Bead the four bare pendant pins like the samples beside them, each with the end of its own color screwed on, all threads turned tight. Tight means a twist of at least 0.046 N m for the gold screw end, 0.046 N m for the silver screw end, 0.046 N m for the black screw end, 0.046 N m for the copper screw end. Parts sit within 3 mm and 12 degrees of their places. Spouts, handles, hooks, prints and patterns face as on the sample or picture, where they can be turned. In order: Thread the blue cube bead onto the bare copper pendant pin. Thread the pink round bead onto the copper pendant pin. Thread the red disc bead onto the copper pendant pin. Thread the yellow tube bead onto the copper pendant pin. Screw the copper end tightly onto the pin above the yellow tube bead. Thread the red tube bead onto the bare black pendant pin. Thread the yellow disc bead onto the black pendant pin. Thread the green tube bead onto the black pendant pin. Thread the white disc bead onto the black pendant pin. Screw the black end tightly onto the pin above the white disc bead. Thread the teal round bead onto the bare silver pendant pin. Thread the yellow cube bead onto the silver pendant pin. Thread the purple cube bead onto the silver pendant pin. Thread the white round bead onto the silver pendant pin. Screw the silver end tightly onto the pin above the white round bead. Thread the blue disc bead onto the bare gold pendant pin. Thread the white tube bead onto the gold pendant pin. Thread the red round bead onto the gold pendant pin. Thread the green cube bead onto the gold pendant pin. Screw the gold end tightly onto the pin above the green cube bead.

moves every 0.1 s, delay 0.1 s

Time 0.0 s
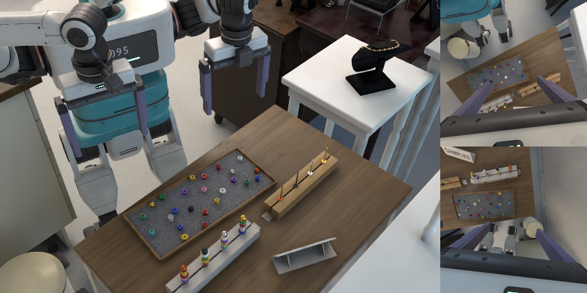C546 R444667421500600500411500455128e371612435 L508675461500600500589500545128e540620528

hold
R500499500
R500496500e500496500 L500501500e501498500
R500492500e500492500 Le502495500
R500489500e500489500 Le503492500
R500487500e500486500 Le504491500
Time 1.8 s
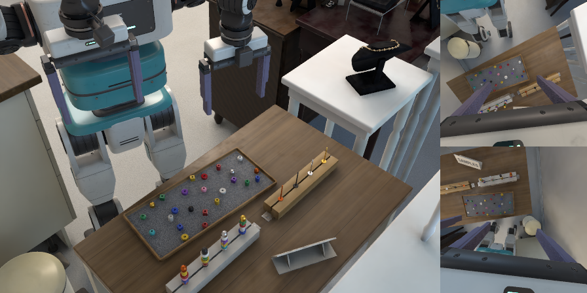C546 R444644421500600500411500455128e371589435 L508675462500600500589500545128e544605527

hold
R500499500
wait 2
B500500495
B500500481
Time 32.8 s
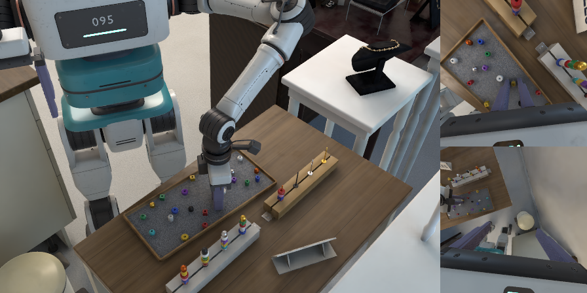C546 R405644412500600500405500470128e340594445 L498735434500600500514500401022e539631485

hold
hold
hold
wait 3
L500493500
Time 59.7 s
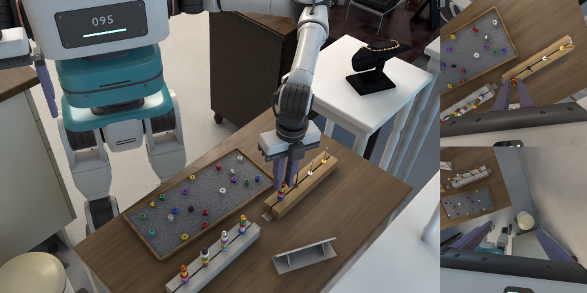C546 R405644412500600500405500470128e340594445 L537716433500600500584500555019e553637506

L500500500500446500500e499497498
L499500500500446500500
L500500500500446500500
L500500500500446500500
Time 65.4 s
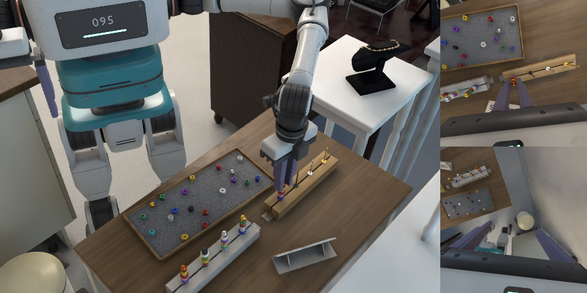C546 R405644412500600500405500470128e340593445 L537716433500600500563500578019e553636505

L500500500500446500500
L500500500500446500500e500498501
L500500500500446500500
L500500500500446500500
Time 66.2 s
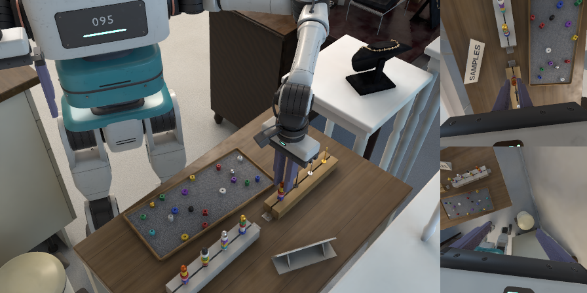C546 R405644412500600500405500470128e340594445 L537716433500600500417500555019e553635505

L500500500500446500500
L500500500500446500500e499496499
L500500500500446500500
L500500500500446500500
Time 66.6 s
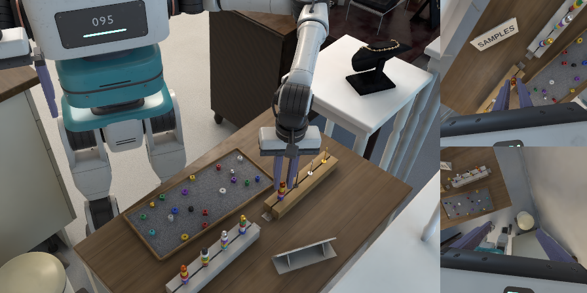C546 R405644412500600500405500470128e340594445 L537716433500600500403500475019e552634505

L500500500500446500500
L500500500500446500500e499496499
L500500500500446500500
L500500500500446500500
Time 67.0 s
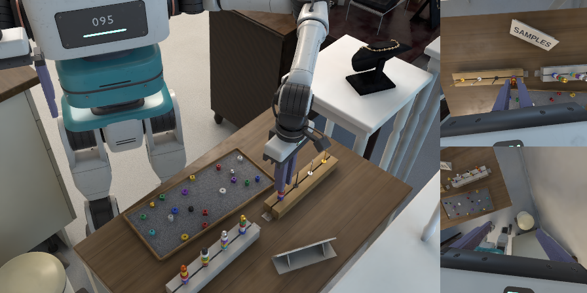C546 R405644412500600500405500470128e340594445 L537716433500600500453500412019e552633505

L500500500500446500500
L500500500500450500500e499496499
L500500500500470500500
L500500500500490500500
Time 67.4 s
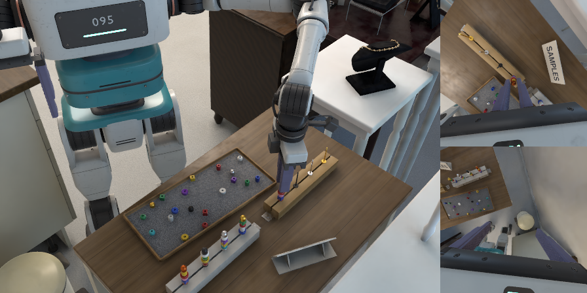C546 R405644412500600500405500470128e340594445 L537716433500600500526500404019e552632505

hold
L500500500500500500489
hold
hold
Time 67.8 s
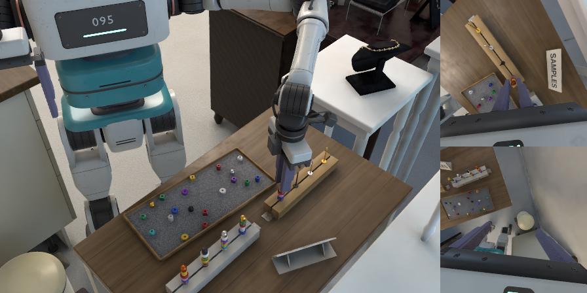C546 R405644412500600500405500470128e340594445 L537716433500600500530500405019e552632505

hold
hold
hold
L500500500500500500496
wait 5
L500499500500523500500
L500498500500546500500
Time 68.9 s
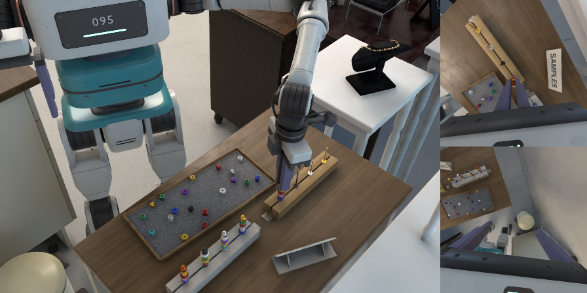C546 R405644412500600500405500470128e340594445 L537716433500600500525500403012e552633505

L500498500500553500500
L500497500500554500500e500498501
L500497499500554500500
L500497499499554500500
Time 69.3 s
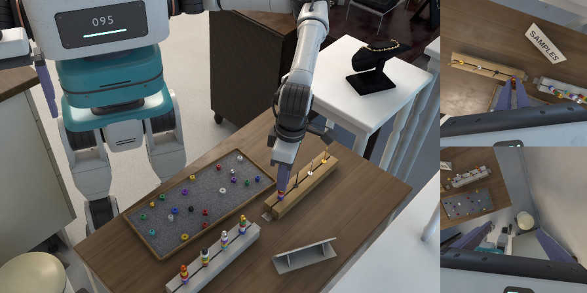C546 R405644412500600500405500470128e340594445 L537716433500600500447500415012e552633505

L500497499499554500500
L500497499499554500500
L500497499500554500500
L500497499500554500500e500499501
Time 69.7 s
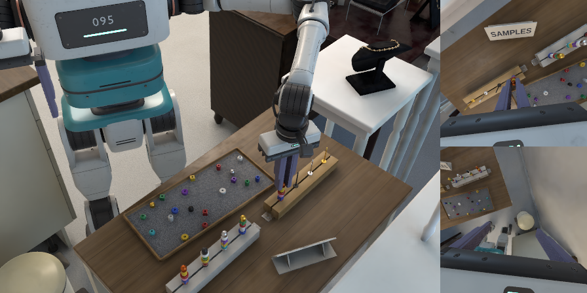C546 R405644412500600500405500470128e340594445 L537716433500600500402500482012e553635505

L500497499499554500500
L500497499499554500500
L500497499500554500500
L500497499500554500500e500500500
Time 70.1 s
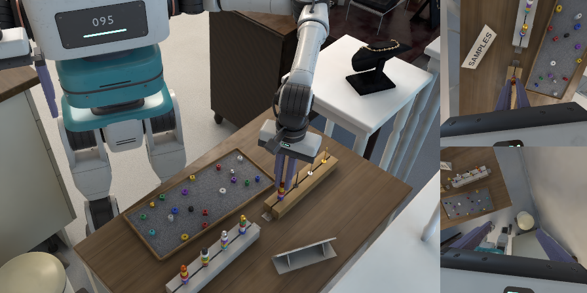C546 R405644412500600500405500470128e340594445 L537716433500600500421500561012e553636505

L499497499499554500500
L499497500499554500500
L499497500500554500500
L499497500500554500500e499497498
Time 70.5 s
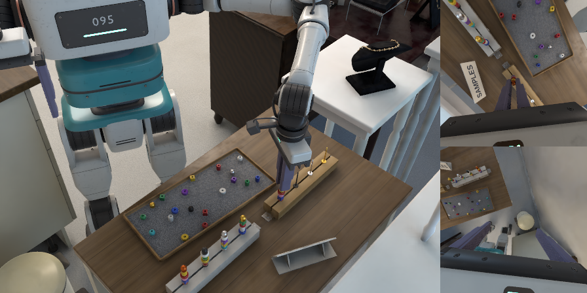C546 R405644412500600500405500470128e340593445 L537716433500600500492500600012e553637506

L499497500500554500500
L499497500500554500500
L499497500500554500500
L500497500500554500500
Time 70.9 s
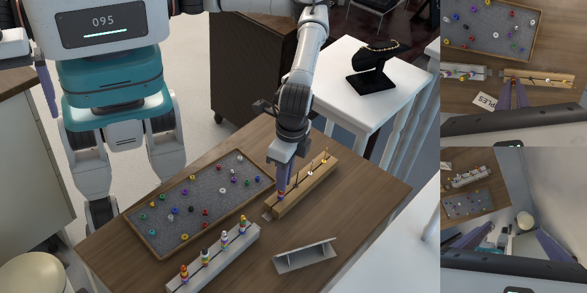C546 R405644412500600500405500470128e340594445 L537716433500600500568500573012e553637506

L500497500500554500500
L500497500500550500500e500499500
L500497500500531500500
L500497500500511500500
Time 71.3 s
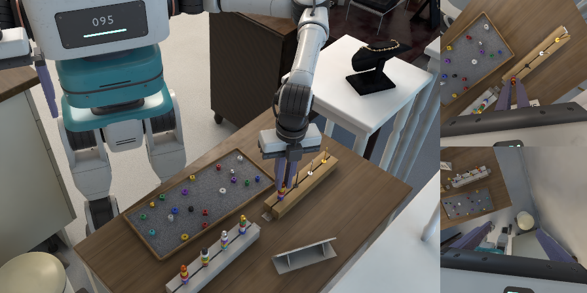C546 R405644412500600500405500470128e340593445 L537716433500600500600500506012e553637505

hold
hold
L500499500500500500510
L500500500500496500507
L500500500500476499500
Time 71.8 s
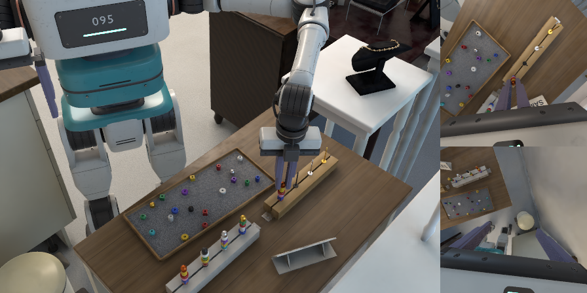C546 R405644412500600500405500470128e340593445 L537716433500600500600500502012e553638505

L500500500500456500500
L500500500500448500500e500498501
L500501501500446500500
L499501501500446500500
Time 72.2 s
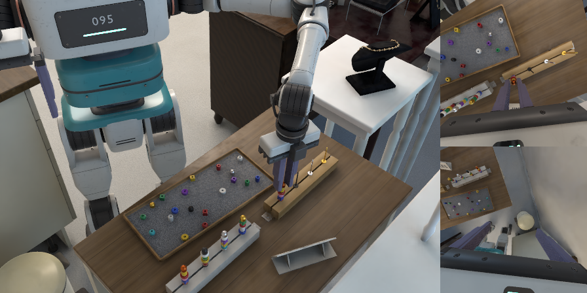C546 R405644412500600500405500470128e340593445 L537716433500600500578500563019e553637505

L500501501500446500500e500497501
L500500501500446500500
L499500500500446501500
L500500500500446501500
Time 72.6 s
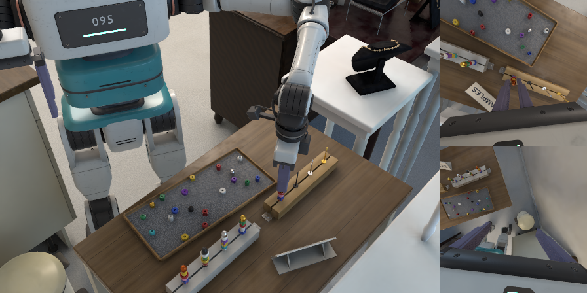C546 R405644412500600500405500470128e340593445 L537716433500600500506500600019e553637505

L501500500500446500500e499495499
L500500500500446500500
L499499500500446500500
L500500500500446500500
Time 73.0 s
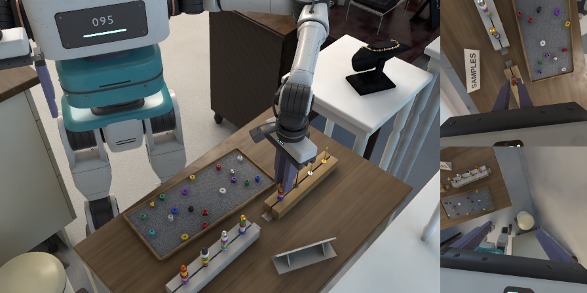C546 R405644412500600500405500470128e340594445 L537716433500600500430500571019e553635505

L500500500500446500500
L500500500500446500500
L500500500500446500500e499495499
L500500500500446500500
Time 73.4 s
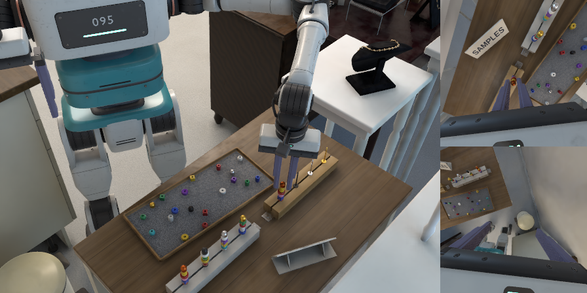C546 R405644412500600500405500470128e340594445 L537716433500600500400500496019e552635505

L500500499500450500500
L500501500500469500500
L500500500
hold
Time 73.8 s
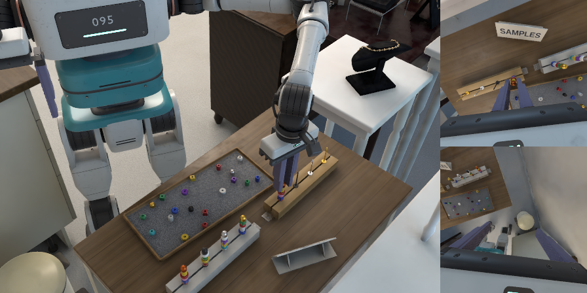C546 R405644412500600500405500470128e340594445 L537716433500600500419500441019e552634505

L500499500500500500489
L500500500
hold
hold
hold
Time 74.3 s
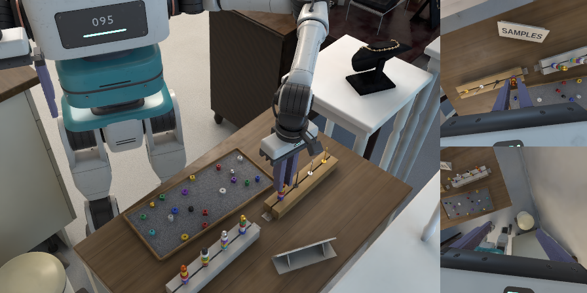C546 R405644412500600500405500470128e340594445 L537716433500600500419500441012e552634505

hold
L500500500500500500496
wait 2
L500499500500524500500
L500499500500547500500
L500498500500553500500
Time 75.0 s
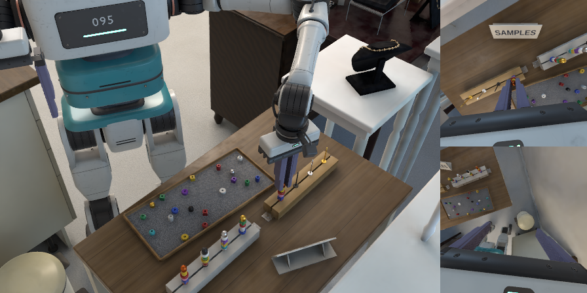C546 R405644412500600500405500470128e340594445 L537716433500600500404500473012e553635505

L500497500500553500500e500498501
L500497500500554500500
L500497500500554500500
L500497500500554500500
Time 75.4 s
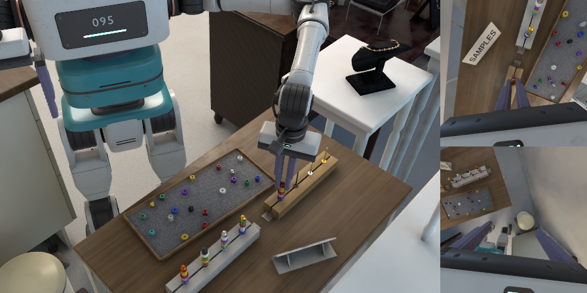C546 R405644412500600500405500470128e340594445 L537716433500600500415500553012e553636505

L500497500500554500500
L500497500500554500500e500500500
L500497500500554500500
L500497500500554500500
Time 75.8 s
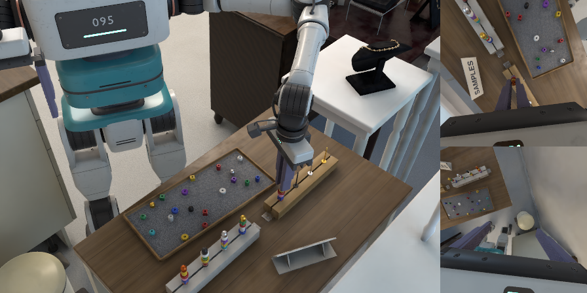C546 R405644412500600500405500470128e340594445 L537716433500600500482500598012e553636505

L500497500500554500500e500500500
L500497500500554500500
L500497500500554500500
L500497500500554500500e500500500
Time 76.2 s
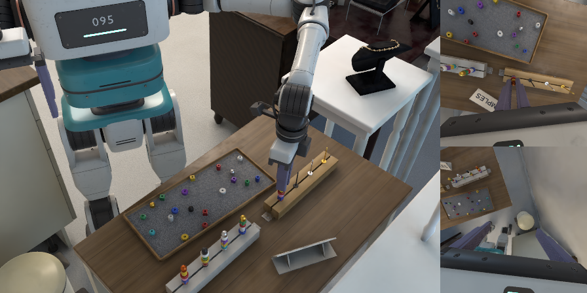C546 R405644412500600500405500470128e340594445 L537716433500600500561500580012e553637506

L500497500500554500500
L500497500500554500500
L500497500500550500500
L500497500500531500500e499496499
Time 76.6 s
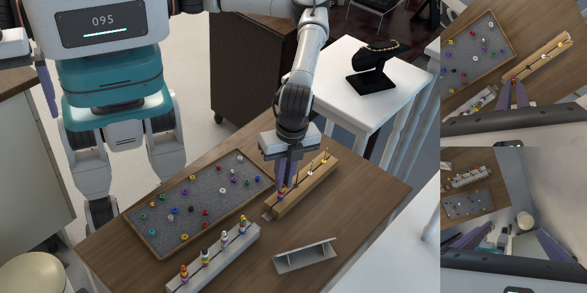C546 R405644412500600500405500470128e340593445 L537716433500600501599500511012e553638505

hold
hold
hold
L500498500500500500510
L500500500500497500507
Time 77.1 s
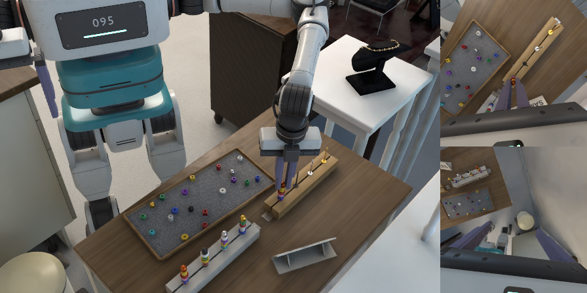C546 R405644412500600500405500470128e340594445 L537716433500600501600500502012e553637505

L500500500500477499500
L500500500500456499500
L499501501500448500500
L499501501500446501500
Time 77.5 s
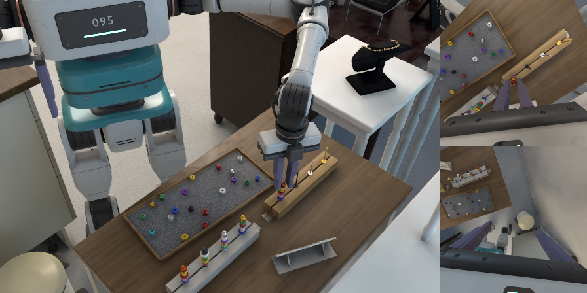C546 R405644412500600500405500470128e340594445 L537716433500600500589500545019e553637505

L500501501500446500500
L500501501500446500500e500495501
L500501500500446500500
L500500499500446500500
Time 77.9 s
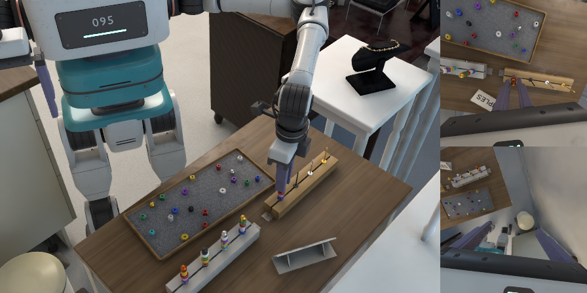C546 R405644412500600500405500470128e340594445 L537716433500600500526500596019e553636505

L500500500500446500500
L500499500500446500500
L500500500500446500500
L500500500500446500500e500496502
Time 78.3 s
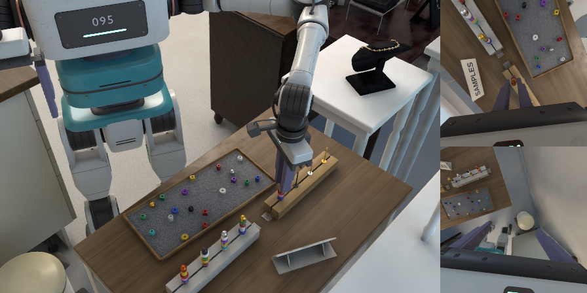C546 R405644412500600500405500470128e340594445 L537716433500600500446500584019e553636505

L500500500499446500500
L500500500499446500500
L500500500500446500500
L500500500500446500500e499496499
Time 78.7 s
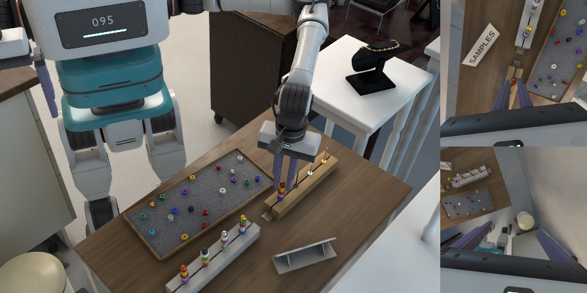C546 R405644412500600500405500470128e340594445 L537716433500600499401500517019e553636505

L500500500500446500500
L500499500500450500500
L500500500500469500500
hold
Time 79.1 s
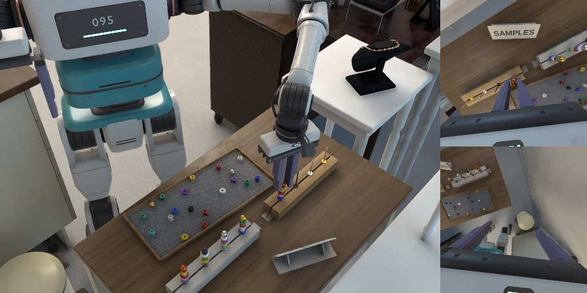C546 R405644412500600500405500470128e340594445 L537716433500600500417500444019e552634505

L500500500500499500500
L500500500500500500489
hold
hold
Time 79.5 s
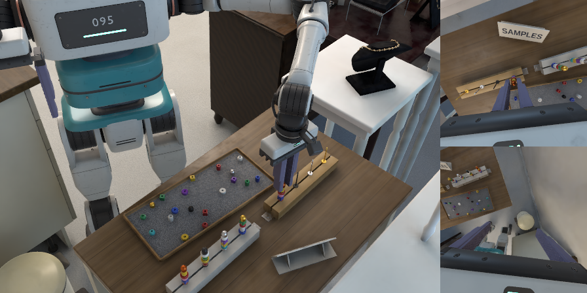C546 R405644412500600500405500470128e340594445 L537716433500600500419500441018e552634505

hold
hold
hold
L500499500500523500500
L500499500500546500500
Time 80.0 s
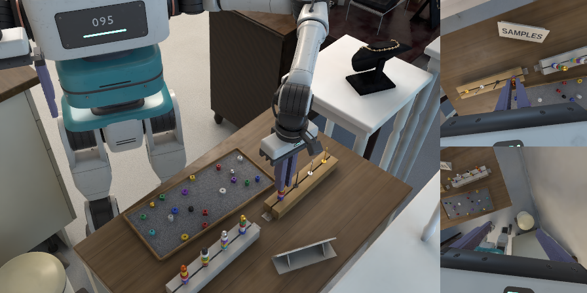C546 R405644412500600500405500470128e340594445 L537716433500600500411500454012e553635505

L500498500500554500500e500499500
L500497500500554500500
L500497500500554500500
L500497500500554500500
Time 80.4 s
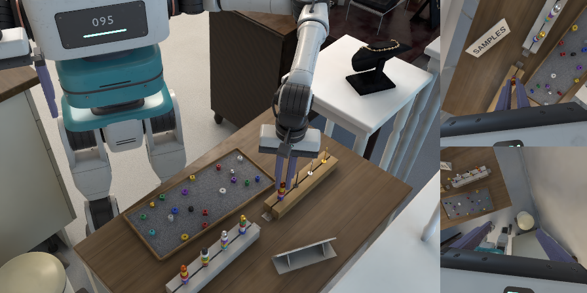C546 R405644412500600500405500470128e340594445 L537716433500600500406500534012e553635505

L500497500500554500500
L500497500500554500500e500499500
L500497500500554500500
L500497500500554500500
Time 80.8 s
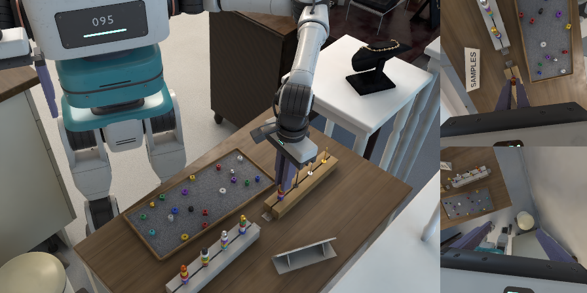C546 R405644412500600500405500470128e340593445 L537716433499600500462500592013e553636505

L500498500500554500500
L500498500500554500500e500499501
L500499500500555500500
L500499500500555500500
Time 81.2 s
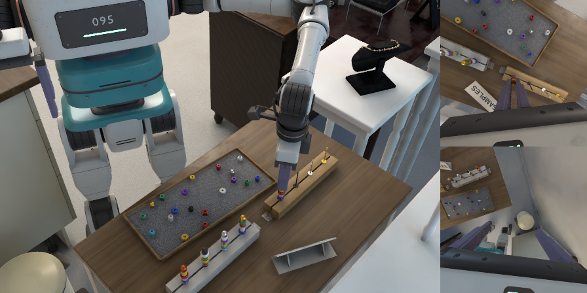C546 R405644412500600500405500470128e340594445 L537716433500600500542500591013e553637505

L500499500500554500500
L500500500500554500500e500498501
L499500500500555500500
L499500500500551500500
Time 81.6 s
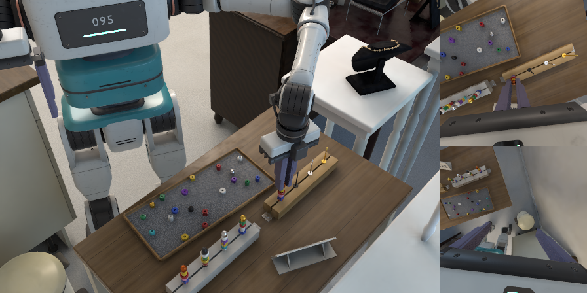C546 R405644412500600500405500470128e340594445 L537716433500600500596500529013e553637505

L500500500500531500500
L500500500500511500500
hold
hold
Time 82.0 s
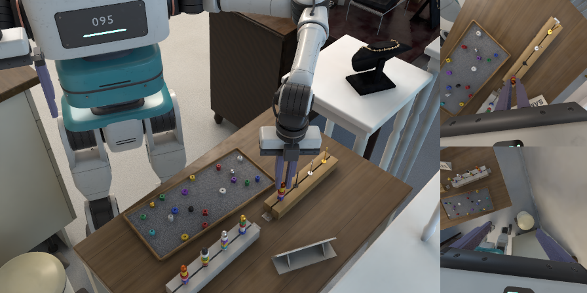C546 R405644412500600500405500470128e340594445 L537716433500600500600500502012e553637505

L500500501500500500510
hold
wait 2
L500499500
L500494499
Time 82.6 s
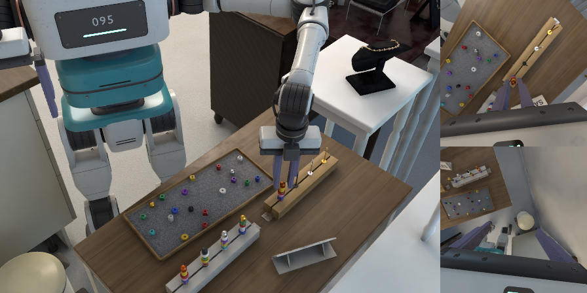C546 R405644412500600500405500470128e340594445 L537716433500600500600500502022e553637505

L499488500
L498481501
L495478504500499500500
L486486512500496500500
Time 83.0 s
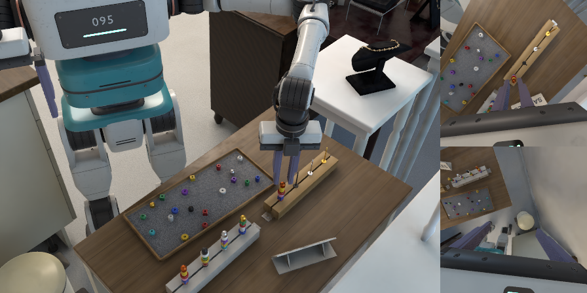C546 R405644412500600500405500470128e340594445 L537709433500600500600500502022e553635507

L476499520500493500500
L469510525500489500500
L465517528500486500500e503501509
L464522529501485500500
